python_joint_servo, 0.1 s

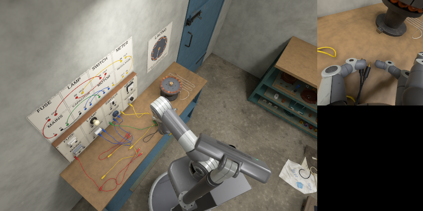R joints -23 65 -14 120 41 -55 112, 636 -23 842, 72 -28 -63, -25 -96 13, 20, tips 0 -21 156, 30 125 157, 0 22 160, -30 125 157. Torso joints 887. Base. Camera -119 443 2381, 47 -26 -85, -38 -92 7
arm.servo_j([-0.396, 1.131, -0.243, 2.095, 0.709, -0.968, 1.950])
arm.gripper.move(0.020)
arm.move_thumb(0.000, -0.021, 0.156)
arm.move_index(0.030, 0.125, 0.157)
arm.move_middle(0.000, 0.022, 0.160)
arm.move_ring(-0.030, 0.125, 0.157)
torso.move(0.887)
base.move(0.000, 0.000, 0.000)

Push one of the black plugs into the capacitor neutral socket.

arm.servo_j([-0.402, 1.139, -0.243, 2.089, 0.717, -0.962, 1.941])
arm.gripper.move(0.024)
arm.move_thumb(0.000, -0.026, 0.159)
arm.move_index(0.030, 0.124, 0.157)
arm.move_middle(0.000, 0.023, 0.160)
arm.move_ring(-0.030, 0.124, 0.157)
